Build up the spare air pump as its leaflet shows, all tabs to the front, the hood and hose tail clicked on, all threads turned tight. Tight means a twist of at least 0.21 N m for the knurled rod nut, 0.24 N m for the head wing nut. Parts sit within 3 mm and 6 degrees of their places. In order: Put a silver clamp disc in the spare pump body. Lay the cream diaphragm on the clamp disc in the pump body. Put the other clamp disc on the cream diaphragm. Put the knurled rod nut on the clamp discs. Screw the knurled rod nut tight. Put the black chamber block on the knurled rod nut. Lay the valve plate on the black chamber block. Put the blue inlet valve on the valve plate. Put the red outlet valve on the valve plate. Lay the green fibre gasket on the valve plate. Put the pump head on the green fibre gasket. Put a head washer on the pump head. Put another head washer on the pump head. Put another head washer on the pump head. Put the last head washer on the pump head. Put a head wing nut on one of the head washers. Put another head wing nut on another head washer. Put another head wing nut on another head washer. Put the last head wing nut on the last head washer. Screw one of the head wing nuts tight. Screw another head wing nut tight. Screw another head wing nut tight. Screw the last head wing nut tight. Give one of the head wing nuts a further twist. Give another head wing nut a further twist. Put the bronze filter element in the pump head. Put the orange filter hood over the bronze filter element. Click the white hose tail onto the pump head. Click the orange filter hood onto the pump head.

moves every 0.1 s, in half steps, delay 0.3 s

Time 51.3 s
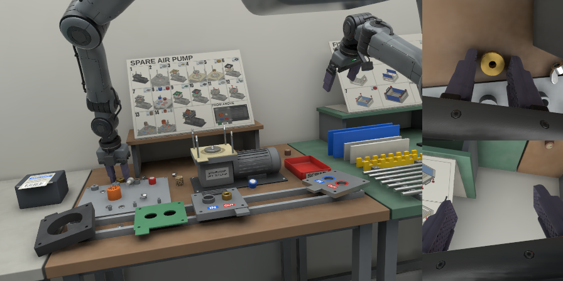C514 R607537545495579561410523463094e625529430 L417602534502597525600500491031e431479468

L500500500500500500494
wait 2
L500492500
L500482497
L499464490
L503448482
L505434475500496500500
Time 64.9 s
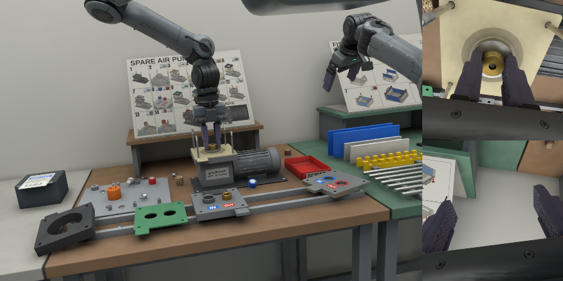C514 R607537546495579561410523463094e625529430 L498573512501600500599499517027e441464486

L500500500501584502500
L502500499500590500500
L502500499500592500500
L502500499500594500500
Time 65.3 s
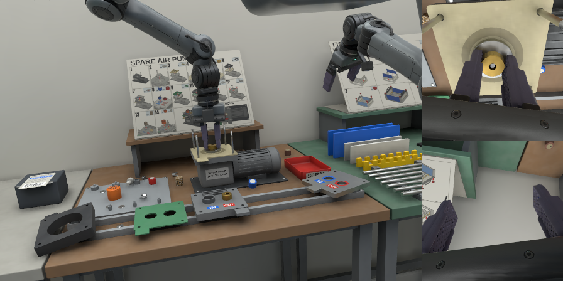C514 R607537546495579561410523463094e625529430 L498574512501600500599499485027e442462488

L503500500500594500500e505492506
L502500499500592500500
L500500497500590500500e501496502
L502500499500578500500e497506497
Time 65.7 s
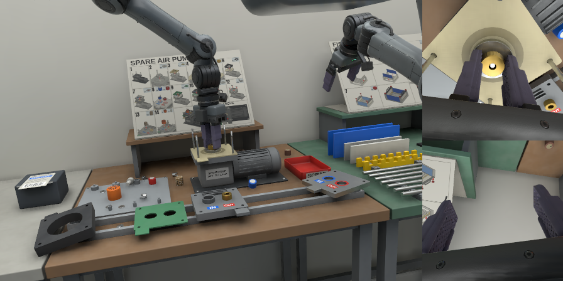C514 R607537546495579561410523463094e625529430 L498574512500600500567500426028e445458490

L502500499498558501500
L500500497498534501500
hold
L500500497499504498500
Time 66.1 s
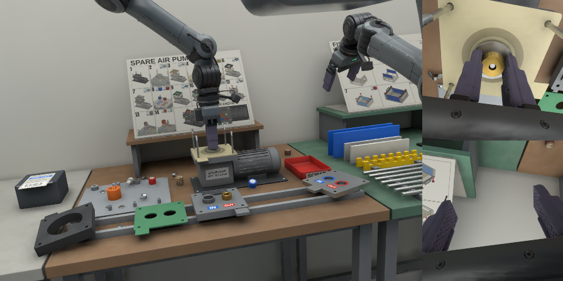C514 R607537546495579561410523463094e625530430 L499574512500600500509500400027e445458491

hold
hold
L500500497500502500511
hold
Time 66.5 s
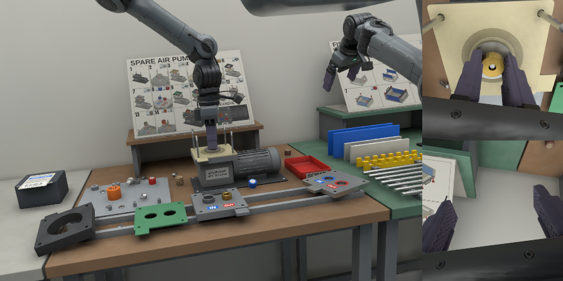C514 R607537546495579561410523463094e625530431 L499574512500600500494500400027e445457491

hold
hold
L500500500
hold
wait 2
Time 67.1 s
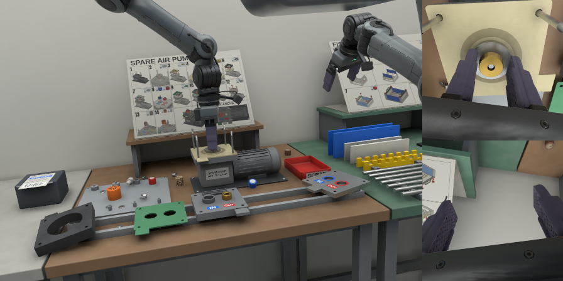C514 R607537545495579561410523463094e625530431 L499574512500600500494500400038e445457491

L500488500
L499472498
L493444498
L486420496
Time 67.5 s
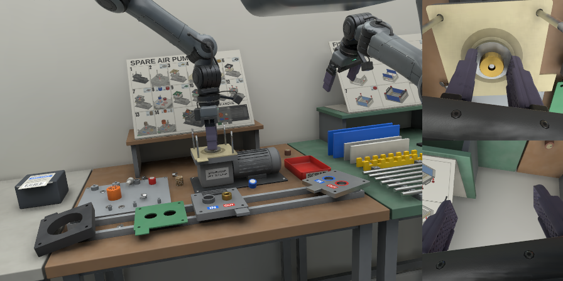C514 R607537545495579561410523463094e625530431 L499574512500600500493500400038e445457491

L472410495
L461414491
L464434491
L472460492
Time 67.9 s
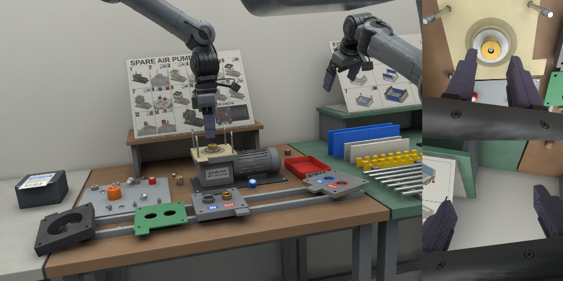C514 R607537545495579561410523463094e624530430 L497562511500600500493500400038e441450489

L485484495
hold
L500500500
hold
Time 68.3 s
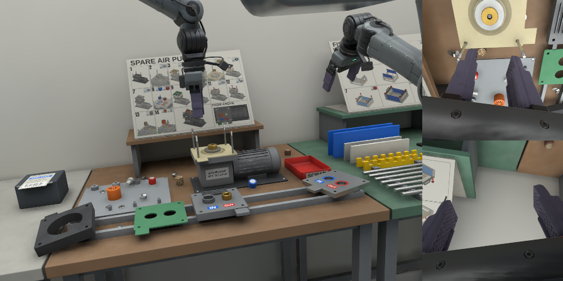C514 R607537546495579561410523463094e624530430 L490547510500600500493500400038e433440481

B500499501
B499495510
B499488526
B499480543
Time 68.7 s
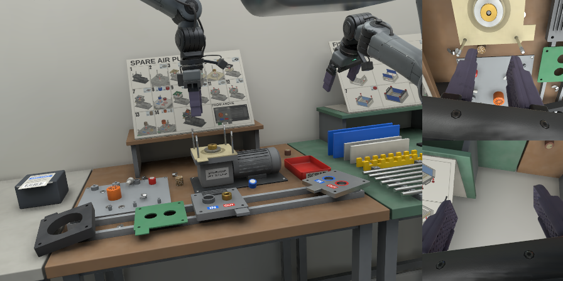C514 R607537546495579561410523463094e625530431 L489546509500600500493500400038e433440480

B498474555
B498471561
B498472561
B499475555
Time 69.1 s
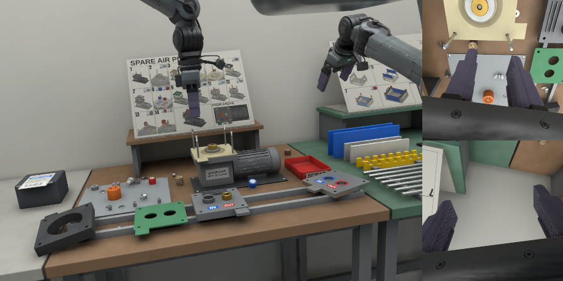C514 R602537551490579560414523455094e629530436 L488546503500600500503500400038e434440471

B499480543
B499488526
hold
hold
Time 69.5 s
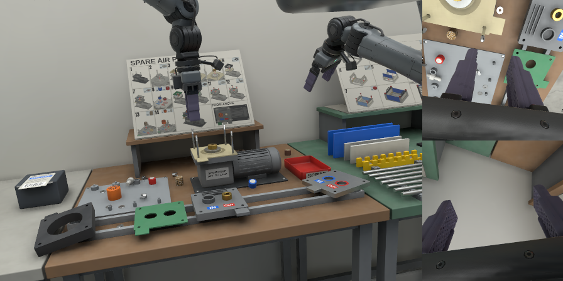C514 R591537558479579557423523440094e639530451 L487547492500600500521500402038e440440450

hold
hold
hold
hold
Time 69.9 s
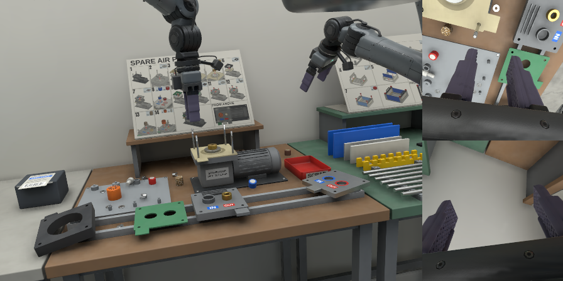C514 R589537559478579557425523438094e640530455 L487547490500600500523500403038e442440445

L484498490500492500503
L465498477502482499500
L440500464503470497500
L423502456502460496500
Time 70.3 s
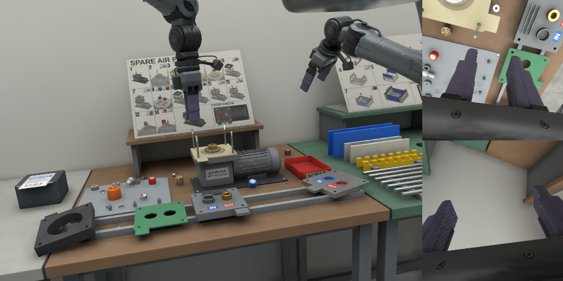C514 R589537559478579557425523438094e640530455 L487546490500600500524500403038e442440445

L413506451503454495500
L408512447503452495500e482528381
L405520444502452496500
L405524444502452496500
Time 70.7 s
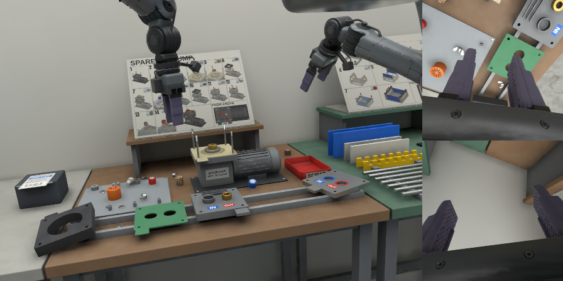C514 R589537559478579557425523438094e640530455 L473547481503600502548500412041e437441429

L408528447502454493500
L409532449502456493500
L410538448500456494500
L412542449500456494500
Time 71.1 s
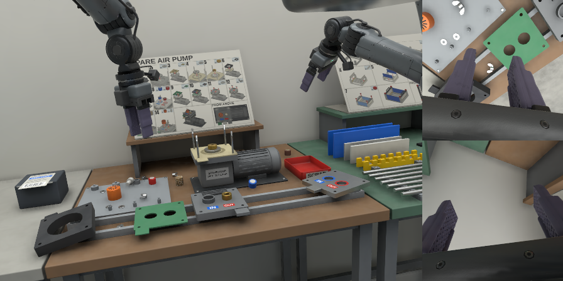C514 R589537559478579557425523438094e640530455 L452551469506600505577499436041e435447405

L413544451500458494500
L413546451500458494500
L414552452499458493500
L418556454499460493500
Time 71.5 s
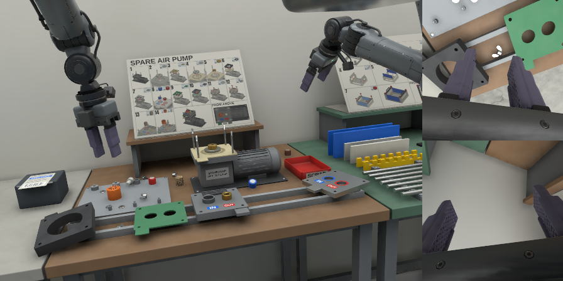C514 R589537559478579557425523438094e640530455 L432560458509599508593495465041e437450392

L421560457499460493500
L423562456499460493500
L427562457499462493500
L436558462499466496500
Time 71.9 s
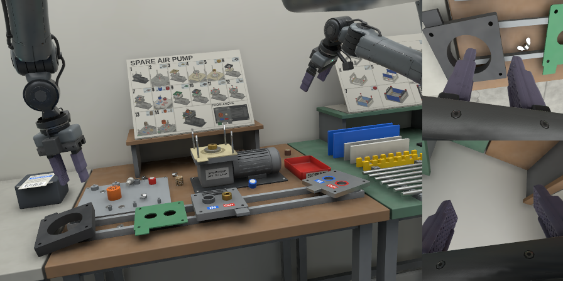C514 R589537559478579557425523438094e640530455 L413572447512599511599489496041e437453392

L453544472500474497500
L470530483500484497500
L484514493499492498500
hold
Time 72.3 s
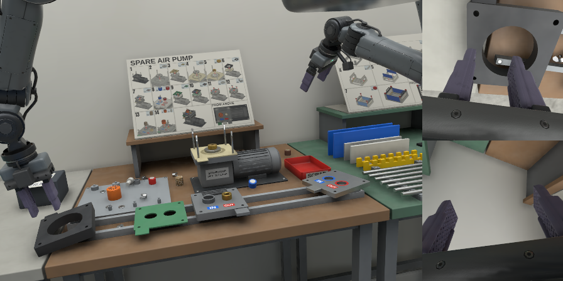C514 R589537559478579557425523438094e640530455 L398585438514598513596483523041e436462401

hold
hold
L500516500
L501534502501500502500
L505544503
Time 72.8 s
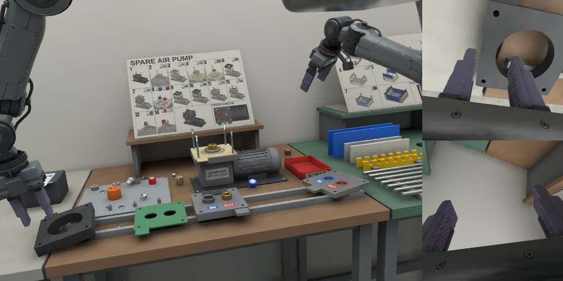C514 R589537560478579557425523438094e640530455 L395588437515598514594482528041e437466404

L504544502
L501534502
L501520502
L500508500
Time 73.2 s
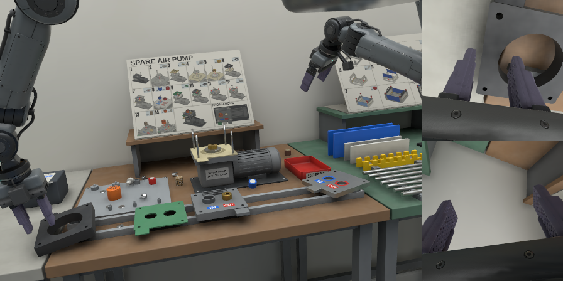C514 R590537559478579557425523438094e640530455 L396594437514598514594482528041e438471407

hold
hold
L500500500
L500500500500498500460
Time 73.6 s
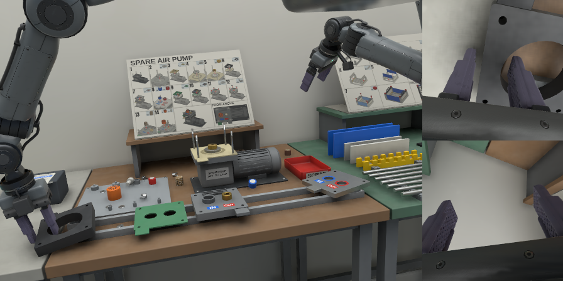C514 R589537559478579557425523438094e640530455 L396599437514598514594482528041e439475410

hold
hold
hold
hold
hold
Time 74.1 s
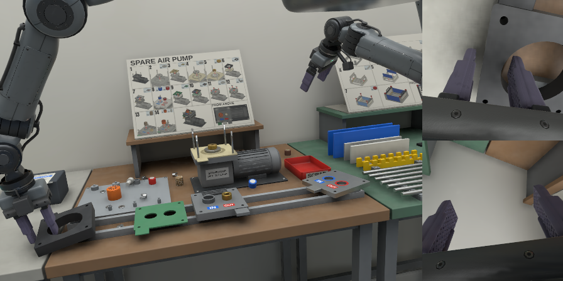C514 R589537559478579557425523438094e640530455 L396599437514598514594483529040e439475410

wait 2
L500492500498500501500
L499484498498498504500
L503466500497492503500
L514450501494484502500
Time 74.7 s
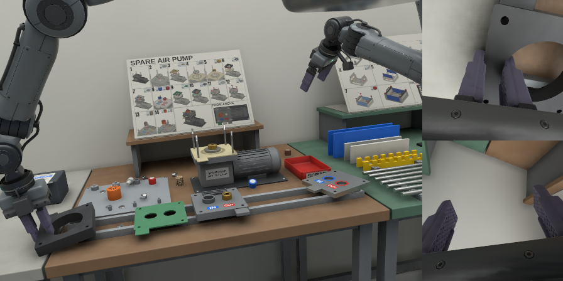C514 R589537559478579557425523438094e640530455 L396599437514598514594483529022e439475409

L531440508493470501500
L550438515490458498500
L564442522492450497500
L572448525493446495500
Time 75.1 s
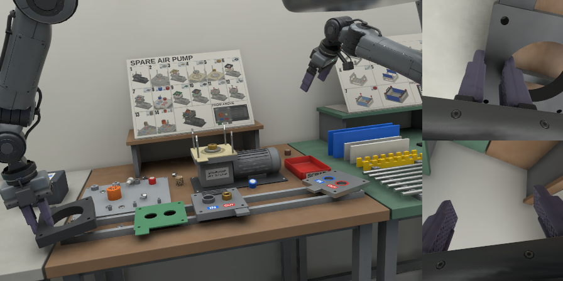C514 R589537559478579557425523438094e640530455 L397592437509599512593487536022e437468403

L577450526495444494500
L577450532496444495500
L580454535495444497500
L584456536493444495500
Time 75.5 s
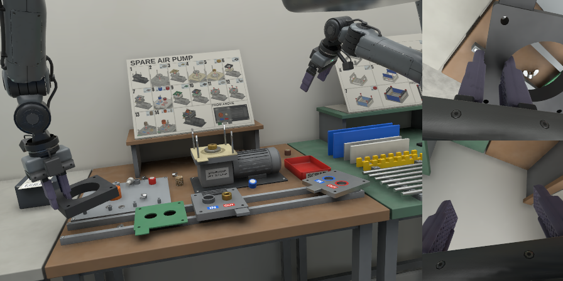C514 R589537559478579557425523438094e640530455 L410580441506599508573490568022e438459392

L586458539496444495500
L585460544496444495500e495492515
L587462547495444497500
L587462549496444498500
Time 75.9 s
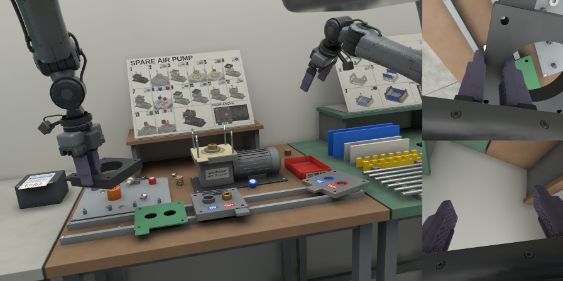C514 R590537559478579557425523438094e640530455 L428570449505600506537493592022e438456387

L588468551496442498500
L588470554497442497500
L588470559497444497500
L586472561496444498500e493504587
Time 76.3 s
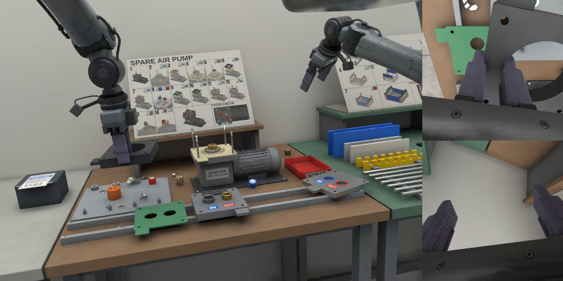C514 R589537560478579557425523438094e640530455 L445562457504600504501496600022e437455392

L583476563496442498500
L581478565497442500500
L583480566497444500500e514502609
L580484569497444500500e521478617
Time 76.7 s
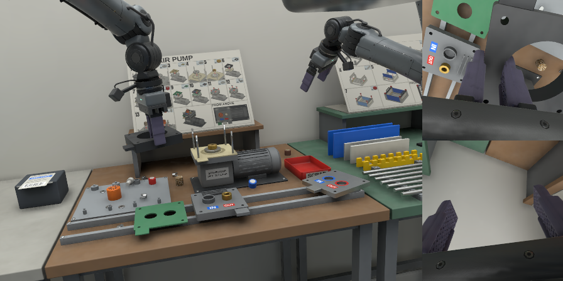C514 R590537559478579557425523438094e640530455 L467555471504600502453499588022e435457409

L573486570498442501500e531474616
L570486569498442501500e538480607
L570490569498444501500e546486600
L565492570498444501500e552484595
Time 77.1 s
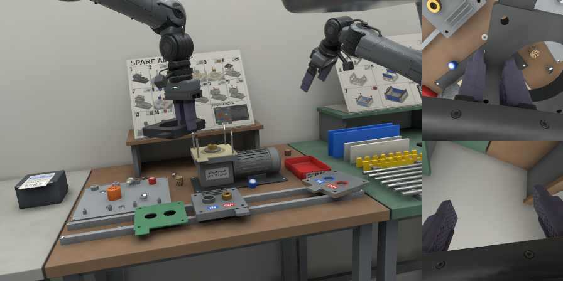C514 R590537559478579557425523438094e640530455 L485551486503600501420502560022e438457434

L560496570500444503500e557484588
L554500567500446503500e557498575
L542504556501456502500e547510555
L531512539500468500500e534514537
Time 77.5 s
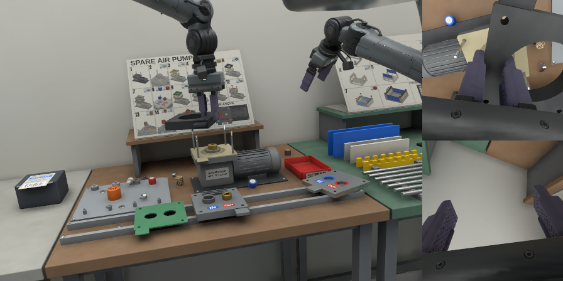C514 R590537560478579557425523438094e641529455 L500549501502600500402502520022e448453456

L515512521500482500500
L505510509
L500504503501498502500
hold
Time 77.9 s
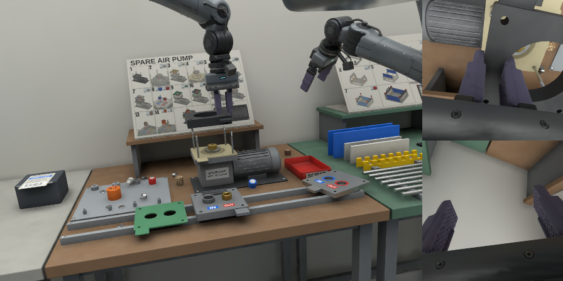C514 R590537559478579557425523438094e640530455 L510551513501600499401501486022e459454469

hold
L500498500498500501500
hold
hold
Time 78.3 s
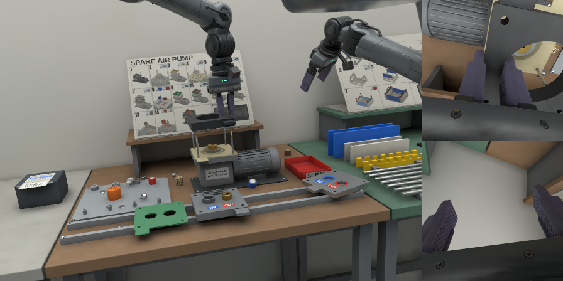C514 R590537559478579557425523438094e640530455 L511553514501600500401501483022e459456470

L499504498500500503500
L499510498
L500516500500500503500
L500518500
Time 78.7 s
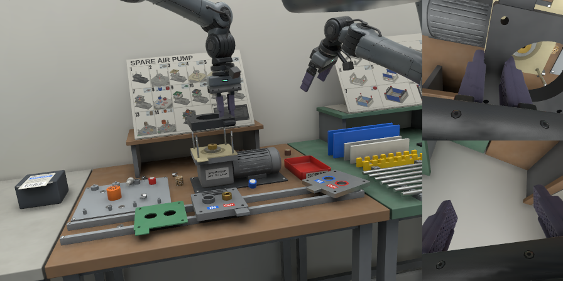C514 R589537559478579557425523438094e640530455 L511553514501600499401501483022e460456470

L500520500
L500522500
L500530500498500501500
L500538500
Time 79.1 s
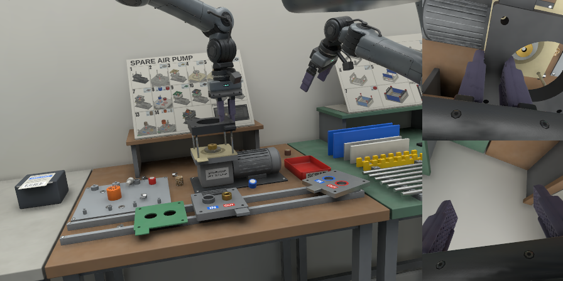C514 R590537559478579557425523438094e640530455 L511556514500600499401500483022e461458471

L500540500
L498540501
L500538500e508514503
L500532500
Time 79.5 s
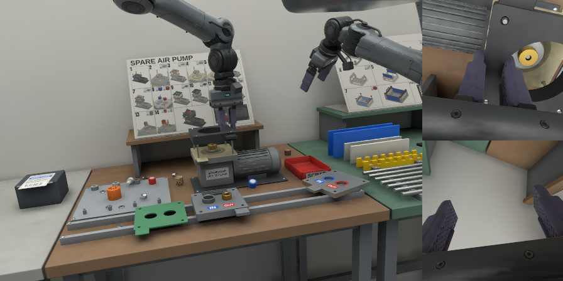C514 R590537559478579557425523438094e640530455 L511564514500600499401500483022e462462471

L500522500
L498512501
hold
hold
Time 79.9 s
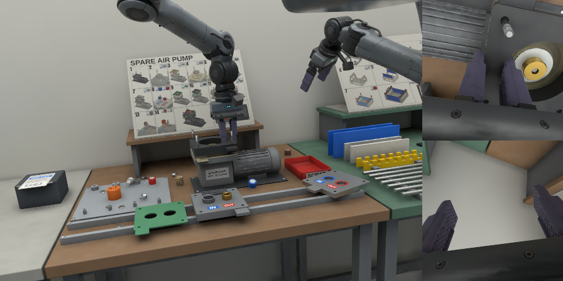C514 R590537559478579557425523438094e640530455 L511573514500600499401500483022e464466472

hold
L499500498500500500512
hold
hold
hold
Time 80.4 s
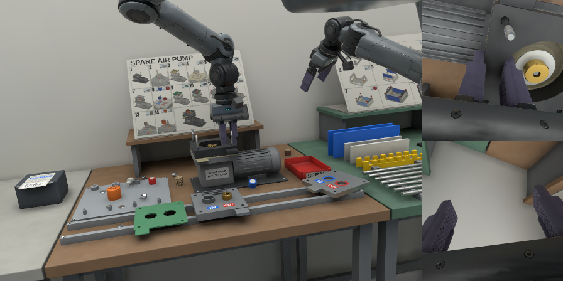C514 R590537559478579557425523438094e640530455 L511574514500600499401500483022e465467472

hold
hold
hold
hold
L500490500500502500514
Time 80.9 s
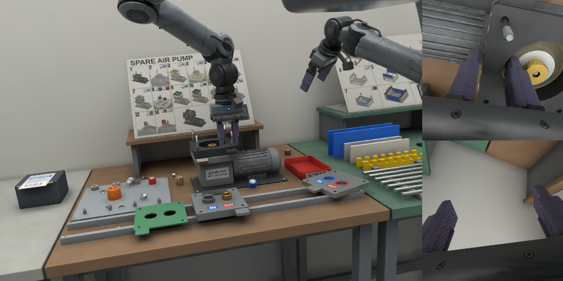C514 R589537559478579557425523438094e640530455 L511574514500600499401500483034e464467472

L502478499500504500500
L508456494500512500500
L518438487500524500500
L535432470500538500500
L553436455500548500500e501454510
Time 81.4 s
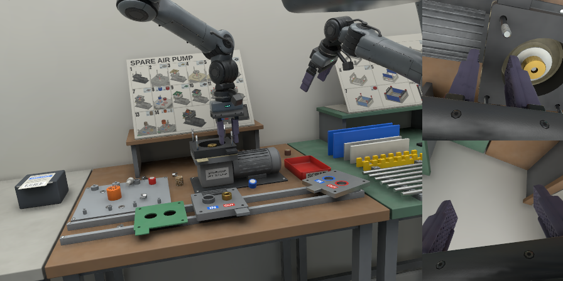C514 R589537559478579557425523438094e640530455 L511570514500600499401500485034e464466472

L568452442499550498500
L578472434499546498500
L582488430500544500500
L583502431502542499500e552494540
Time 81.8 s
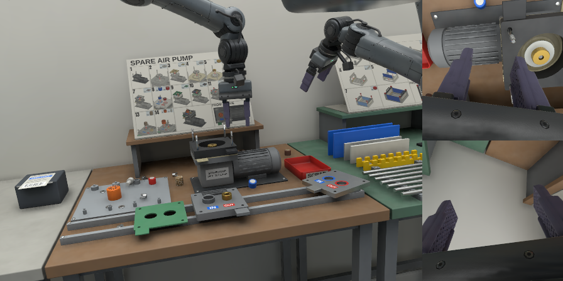C514 R589537559478579557425523438094e640530455 L521556506500600500401500516048e463457473

L583516431500540497500e566488546
L578528431500538500500
L575542434500540500500
L571554439499540498500
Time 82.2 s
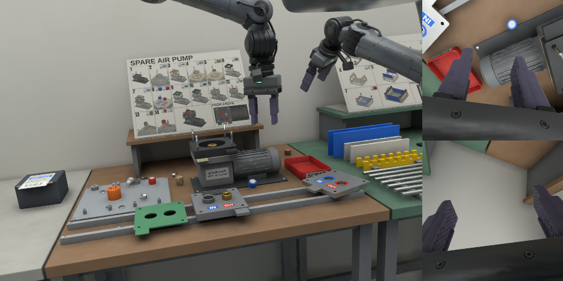C514 R589537559478579557425523438094e640530455 L539554491501600500412500548048e471456479

L561568448500538500500
L552580456502538499500e559574502
L540586466502536499500e542576491
L527584477502532499500e527572482
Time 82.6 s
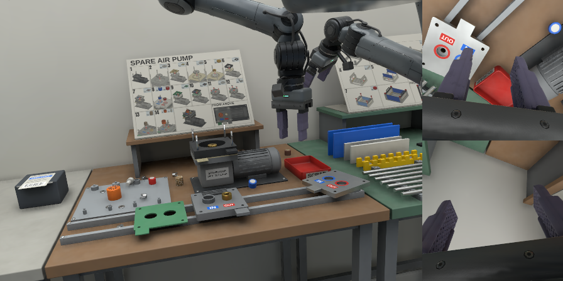C514 R589537559478579557425523438094e640530455 L555565477501600500431501572048e487463487

L514564488502524499500e507560478
L505542493500516500500e495548475
L500522497
hold
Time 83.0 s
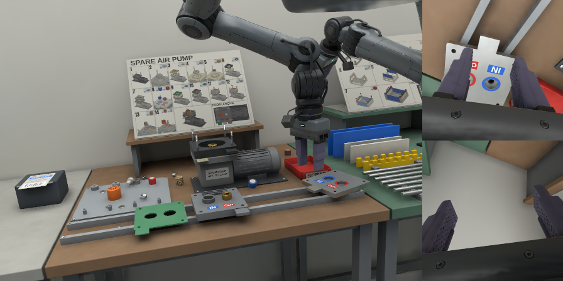C514 R590537559478579557425523438094e640530455 L563581470501600501450500586048e497479486

hold
hold
hold
L501514502
L501528502500500497500
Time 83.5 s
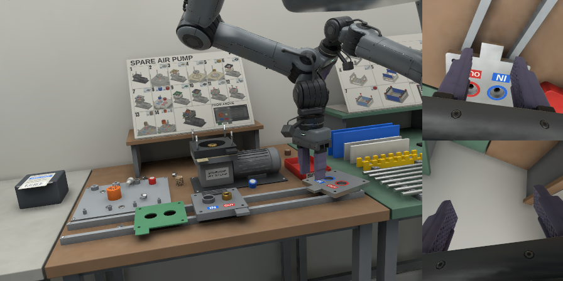C514 R589537559478579557425523438094e640530455 L563587470501600501456500590048e497485483

L502538499
L500544497e496534480
L502536499e493536477
L503522500e494526481
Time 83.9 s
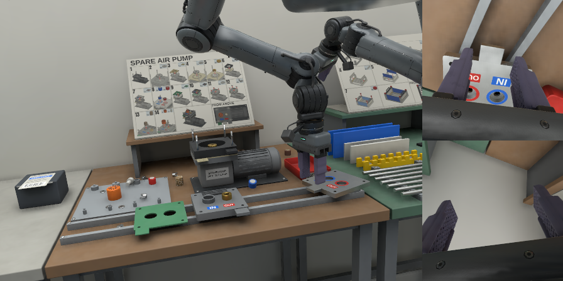C514 R590537559478579557425523438094e640530455 L563590470502600501456500590048e497487482

L501512502
L501506502
hold
hold
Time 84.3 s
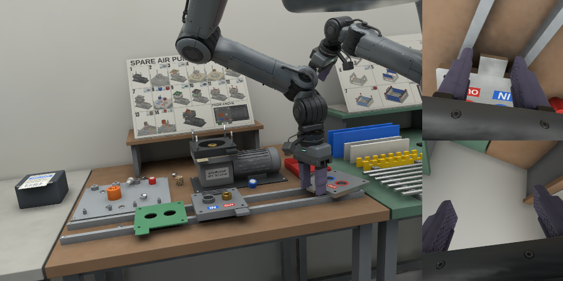C514 R589537559478579557425523438094e640530455 L564598470502600501456501590048e496494478

L501500502502500499460
L501500502502500499460
L500500500500500500460
hold
hold
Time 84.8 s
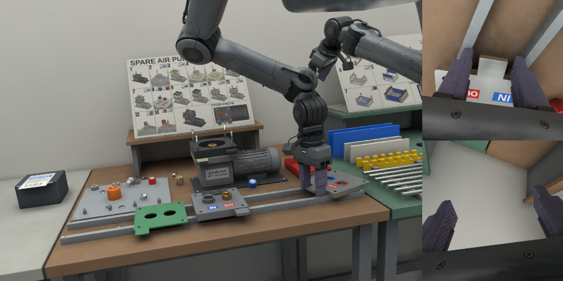C514 R589537559478579557425523438094e640530455 L564599470503600501456500590048e496494477

L500500500500500500465
hold
hold
hold
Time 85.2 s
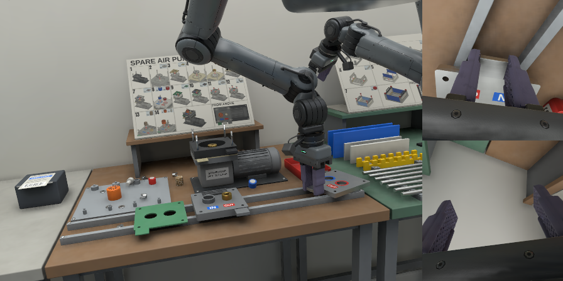C514 R589537559478579557425523438094e640530455 L564599470503600501456500590032e496494477

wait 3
L500492500
L500482500
L498460501500496497500
L491440502500492497500
L477420504500484500500e468462512
L467408505500476500500e459452511
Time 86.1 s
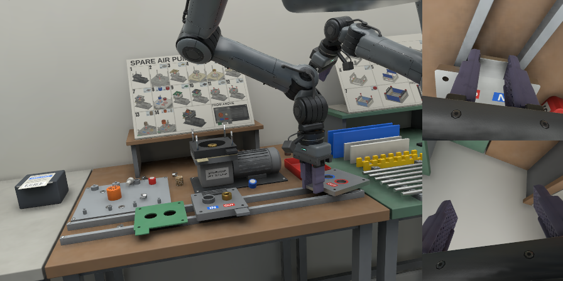C514 R590537559478579557425523438094e640530455 L564596469502600501456500590032e496494478

L454408508500470500500e446444507
L442412513500466500500e444422511
L433420517502462499500e441398511
L428426520500462497500e435398495
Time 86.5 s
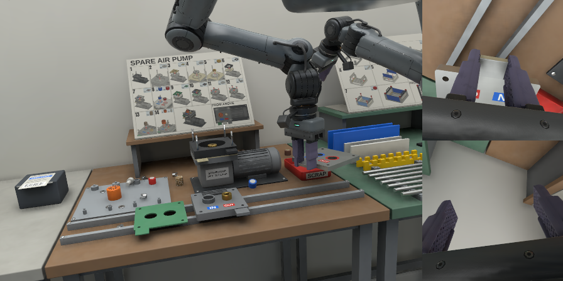C514 R590537559478579557425523438094e640530455 L558578470501600501443500582032e490486480

L420436524499460498500e420420471
L414446529500458500500e416438454
L411456534502456499500
L409464538502456499500
